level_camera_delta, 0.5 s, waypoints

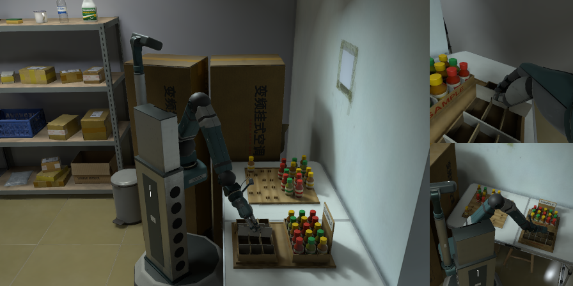R 155 954 1275, 51 85 -14, 0 -16 -99, 0, tips 15 40 124, 21 54 125, 4 52 125. Base. Camera 1063, -1 41 91, 100 2 0

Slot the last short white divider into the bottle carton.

R501512500500500500500t500513495i499491496m500494497 B500500500
